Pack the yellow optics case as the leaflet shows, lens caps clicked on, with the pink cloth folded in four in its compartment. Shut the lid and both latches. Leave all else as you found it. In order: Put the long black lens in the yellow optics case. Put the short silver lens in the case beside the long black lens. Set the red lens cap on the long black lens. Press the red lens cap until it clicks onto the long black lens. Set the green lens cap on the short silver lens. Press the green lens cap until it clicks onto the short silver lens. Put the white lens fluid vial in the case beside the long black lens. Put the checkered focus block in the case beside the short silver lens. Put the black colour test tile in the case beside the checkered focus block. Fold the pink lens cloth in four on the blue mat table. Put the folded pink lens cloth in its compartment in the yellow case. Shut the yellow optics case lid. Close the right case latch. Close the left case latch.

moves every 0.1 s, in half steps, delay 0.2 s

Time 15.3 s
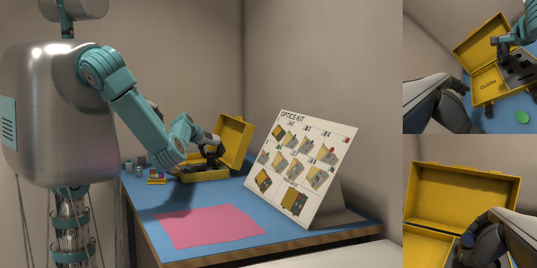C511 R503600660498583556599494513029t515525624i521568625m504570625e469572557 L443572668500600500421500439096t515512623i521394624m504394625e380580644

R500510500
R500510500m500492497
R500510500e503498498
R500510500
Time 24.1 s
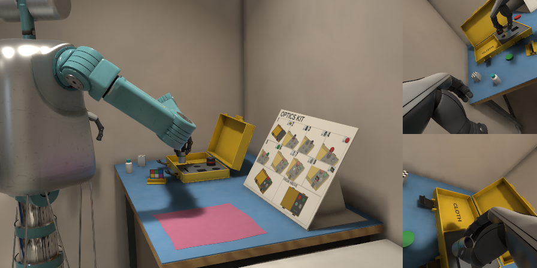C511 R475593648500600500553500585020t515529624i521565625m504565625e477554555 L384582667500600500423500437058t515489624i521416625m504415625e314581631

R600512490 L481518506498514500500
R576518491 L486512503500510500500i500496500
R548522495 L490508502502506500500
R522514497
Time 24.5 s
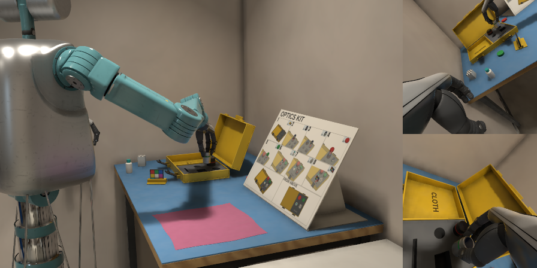C511 R501594646500600500553500585020t515529624i521565625m504565625e481549552 L378587669500600499414500449052t515486624i521419625m504418625e305580631

R506504499 Lt500501500
hold
hold
R498504500
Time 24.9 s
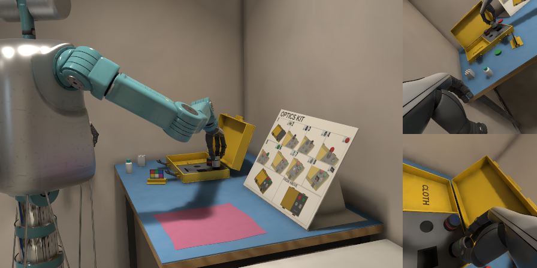C511 R507597645500600500553500585020t515529624i521565625m504565625e482549552 L377588669500600500413500451056t515488624i521418625m504418625e303579630

R498508500
R497510503502500498500
R497510503
R498512500
R500512500
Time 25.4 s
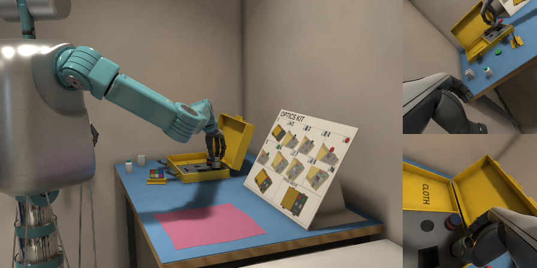C511 R507599645501600500553499585020t515529624i521565625m504565625e481549552 L377588669500600500413500451056t515489624i521418625m504418625e303579630

R500510500
R500510500
R500510500
R500512498
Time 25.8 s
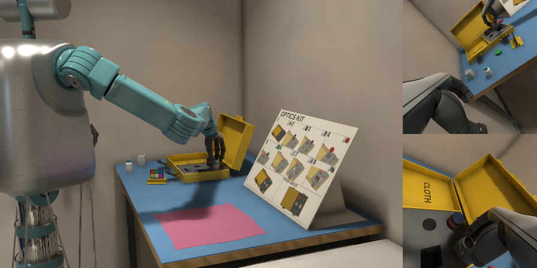C511 R507601645501600501553499585020t515529624i521565625m504565625e480550552 L377588669500600500413500451056t515489624i521418625m504418625e303579630

R500512498
R500510500
R500508500t500518494
R500506500
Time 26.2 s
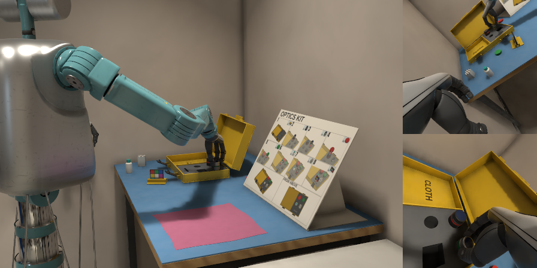C511 R507604645501600501553499585020t515529624i521565625m504565625e480551552 L377588669500600500413500451056t515489624i521418625m504418625e303579630

hold
hold
hold
Rt501509497i500494498m501497499
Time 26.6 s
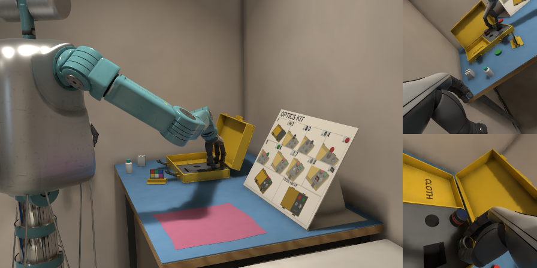C511 R507605645501600501553499585020t514530624i521564625m504565625e479552553 L377588669500600500413500451056t515489624i521418625m504418625e303579630

Rt501500500i500499500m500499500
Rt500499500i500501500m500501500
Rt500499500i500502500m500502500
Rt500499500i500502500m500503500
Rt500498500i500503500m500503500
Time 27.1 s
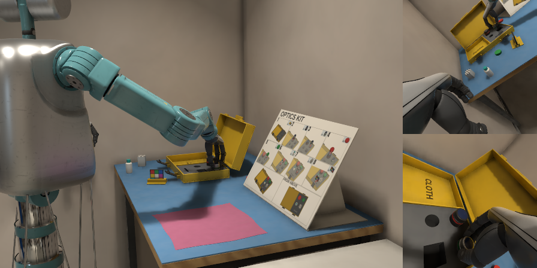C511 R507605645501600501553499585023t514527624i521565625m504566625e479552553 L377588669500600500413500451056t515489624i521418625m504418625e303579630

Rt500495500i500505500m500504500
Ri500504500
Rt501496500
Rm500501500
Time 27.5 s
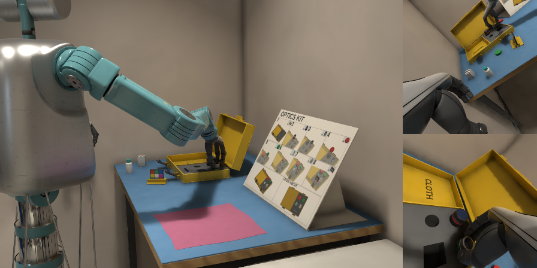C511 R507605645501600501553499585029t514525624i521569625m504569625e479552553 L377588669500600500413500451056t515489624i521418625m504418625e303579630

R498490498t501495500i500505500m500505500e505490497
R493472495t500491500i500509500m500510500
R477450489500502500500
R456434477500504500500i500505500
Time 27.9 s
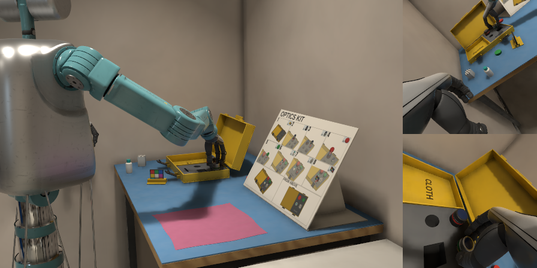C511 R507604645501600501553499585036t515521624i521572625m504572625e480551552 L377588669500600500413500451056t515489624i521418625m504418625e303579630

R439426467500506502500
R429430457498508502500
R435436447498510500500
R451440435498510500500
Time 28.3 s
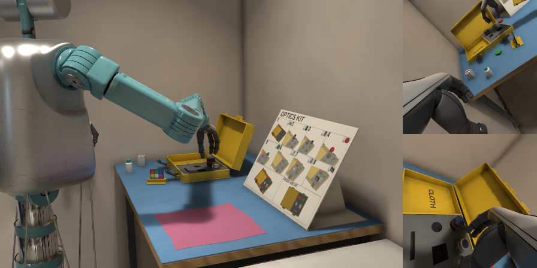C511 R498591640501600501555498583052t515513624i521580625m504581625e482548546 L377588669500600500413500451056t515489624i521418625m504418625e303579630

R497458439498508502500
R557486461498508502500
R597510484498510502500
R607526501500510500500e508488500
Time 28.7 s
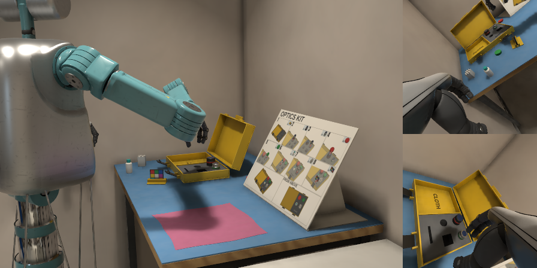C511 R489579628501600501561499579052t515513624i521580625m504581625e485544537 L377588669500600500413500451056t515489624i521418625m504418625e303579630

R607534509500508500500
R603540512500508500500
R600546514500508500500
R596556515500508500500
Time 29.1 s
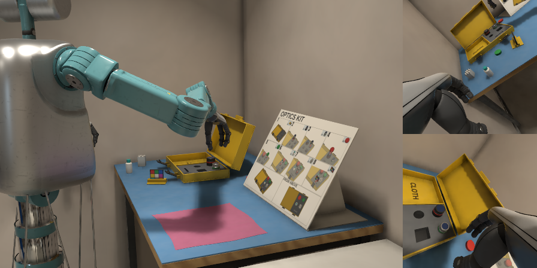C511 R511583627500600500566500575053t515513624i521580625m504581625e486542536 L377588669500600500413500451056t515489624i521418625m504418625e303580630

R587566515500508498500
R575578514500510498500
R554576510
R528562506502504498500
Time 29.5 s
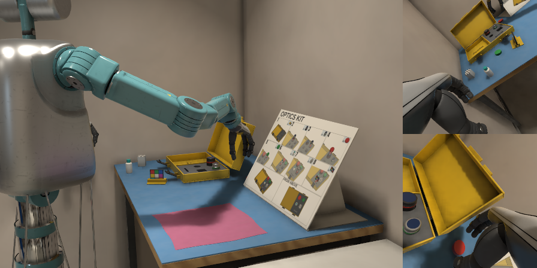C511 R531595630499600500571501571053t515513624i521580625m504581625e485544546 L377588669500600500413500451056t515489624i521418625m504418625e303580630

R511540504
R502520502
hold
hold
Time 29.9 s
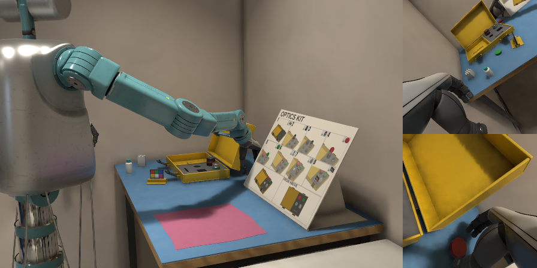C511 R539608631499600500573500568053t515513624i521580625m504581625e482547555 L377588669500600500413500451056t515489624i521418625m504418625e303580630

hold
R500512502
R500524502
R500530502
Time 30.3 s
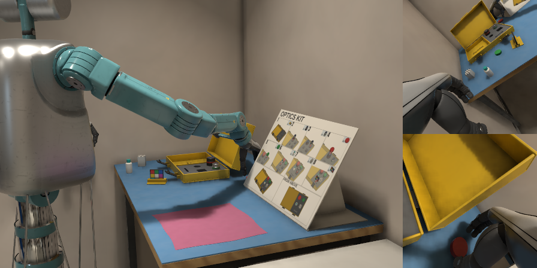C511 R539609632500600500573500568053t515513624i521580625m504581625e482547556 L377588669500600500413500451056t515489624i521418625m504418625e303580630

R500528500
R500518500
hold
hold
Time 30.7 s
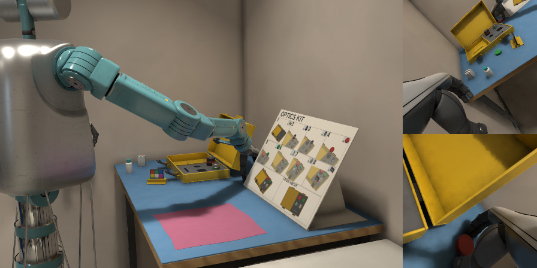C511 R539614632500600500573500568053t515513624i521580625m504581625e480549558 L377588669500600500413500451056t515489624i521418625m504418625e303580630

Rt500503500i500497500m500498500
Rt500509500i500492500m500492500
Rt500513500i500488500m500488500
Ri500489500m500489500
Rt501506500i500497500m501500500
Rt501512498i499495499m501500499
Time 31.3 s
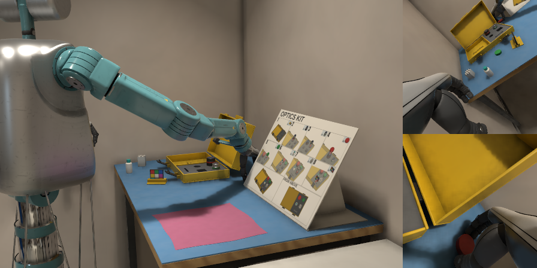C511 R539615632500600500573500568041t515517624i521574625m504574625e480549559 L377588669500600500413500451056t515489624i521418625m504418625e303579630

Rt502517496i499493498m500498499
hold
Rt501516497i500490498m500494499
hold
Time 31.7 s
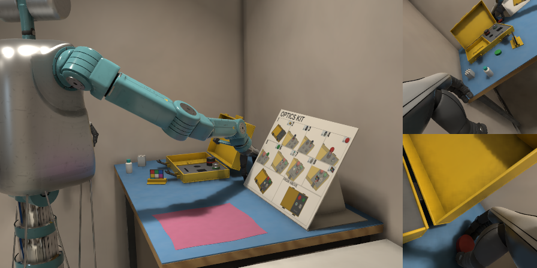C511 R539615632500600500573500568034t515522624i521570625m504572625e480549559 L377588669500600500413500451056t515489624i521418625m504418625e303580630

Rt501514497
R500500498
R496484499
R489460498
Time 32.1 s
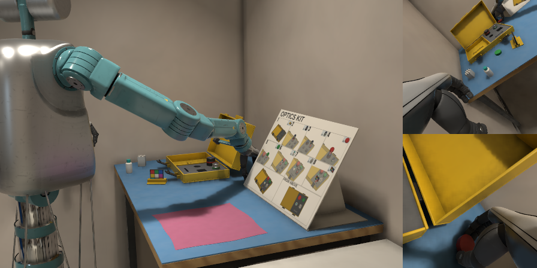C511 R539615632500600500573500568032t515523624i522570625m504571625e480549559 L377588669500600500413500451056t515489624i521418625m504418625e303580630

R469434497500498500500t500510498i499493498m500496499
R447420493500496500500e519482438
R428420492500496500500t500511498
R416426492498496502500t500513497i499492498
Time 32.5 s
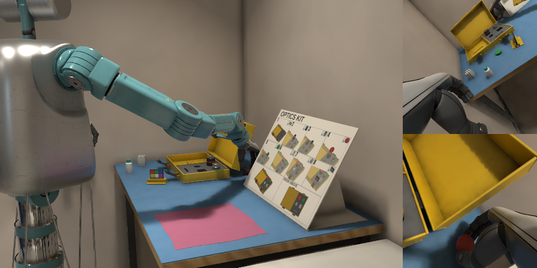C511 R536607632500600500573500568033t515523624i522570625m504571625e482548553 L377588669500600500413500451056t515489624i521418625m504418625e303580630

R409432496498494502500t501514497i500491498m501495499
R405438497498494502500t501515497
R402442500500494502500
R400446504500494502500m500494498
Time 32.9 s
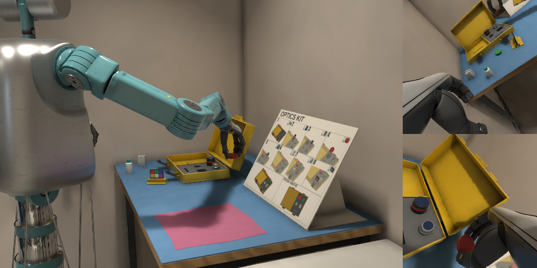C511 R519590630501600500570499571033t515523624i521570625m504571625e485545541 L377588669500600500413500451056t515489624i521418625m504418625e303579630

R400448510
R402450520498496500500
R413458542498494500500
R434468564498494502500e491502580
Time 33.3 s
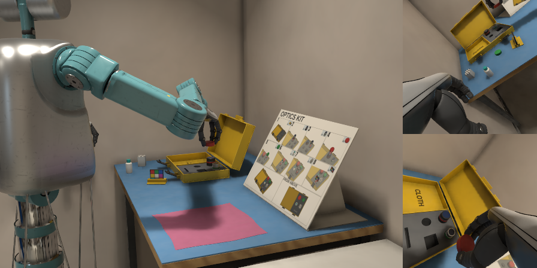C511 R498578631500600501568499573032t515523624i522570625m504571625e485544540 L377588669500600500413500451056t515489624i521418625m504418625e303579630

R483494580500494502500e489498578
R531524585500494500500e487500569
R558548577500494500500e486502554
R567562563500494500500
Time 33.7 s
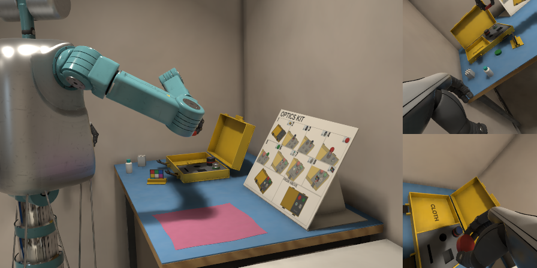C511 R485572643500600500565500576032t515523624i522570625m504571625e483545555 L377588669500600500413500451056t515489624i521418625m504418625e303579630

R564576547502494500500
R555584535
R535576521502498498500
R518558508502498498500
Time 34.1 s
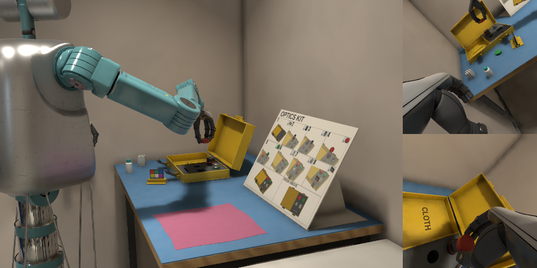C511 R498585657499600499562501579032t515523624i522570625m504571625e480546565 L377588669500600500413500451056t515489624i521418625m504418625e303579630

R506532501
hold
hold
hold
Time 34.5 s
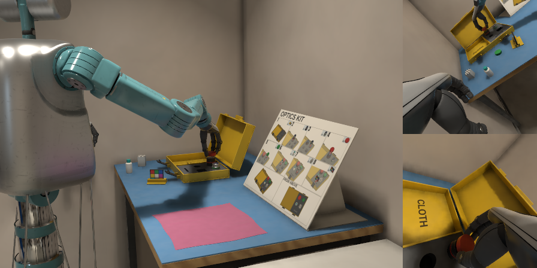C511 R503597660500600500560500580032t515523624i522570625m504571625e476548568 L377588669500600500413500451056t515489624i521418625m504418625e303579630

hold
hold
R502500500
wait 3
R498504502500500498500
R497510503499500494500
R496518501
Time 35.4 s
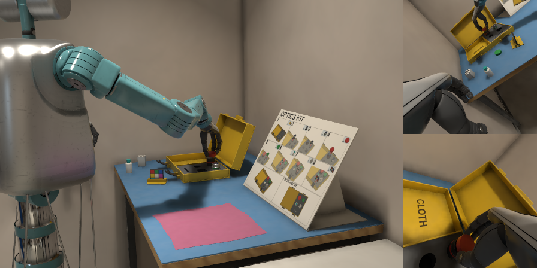C511 R503597660500600500560500580032t515523624i522570625m504571625e477548568 L377588669500600500413500451056t515489624i521418625m504418625e303579630

R498522500
R500516500
hold
hold
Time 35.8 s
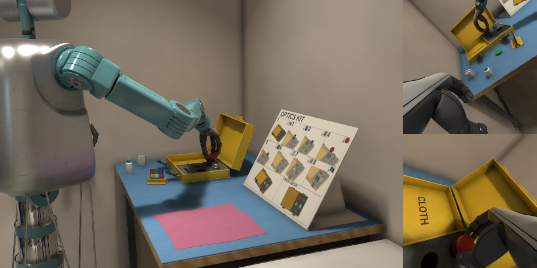C511 R503600660503600499561499580032t515523624i522570625m504571625e475550569 L377588669500600500413500451056t515489624i521418625m504418625e303579630

hold
Rt501508499i499495499m500497499
Rt500499500i500499500m500499500
Ri500501500m500501500
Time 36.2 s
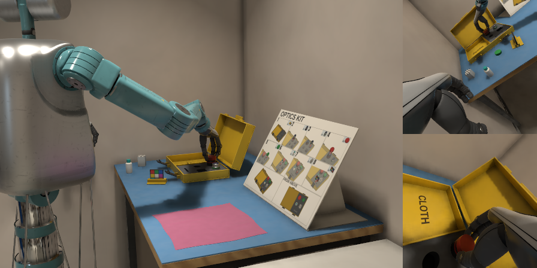C511 R503601660503600499560499580032t515523624i522570625m504571625e475550569 L377588669500600500413500451056t515489624i521418625m504418625e303579630

Rt500499500i500502500m500502500
Rt500499500i500503500m500503500
Rt500498500i500503500m500503500
Rt500493500i500507500m500507500
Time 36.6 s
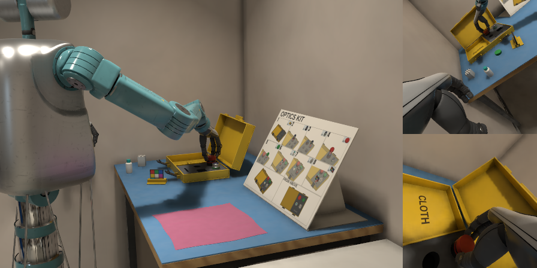C511 R503601660503600499560499580037t514520624i522572625m504573625e475550569 L377588669500600500413500451056t515489624i521418625m504418625e303579630

Rt500494500m500505500
Rt501496500
Ri499502500
hold
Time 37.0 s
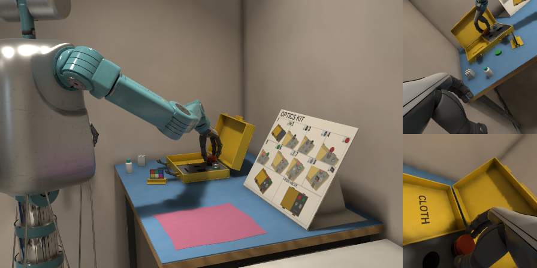C511 R503601660503600499560499580048t514515625i522578625m504579625e475550569 L377588669500600500413500451056t515489624i521418625m504418625e303579630

hold
R500492500
R500476500
R491470488
R476480468501500504500
R473500463501500506500
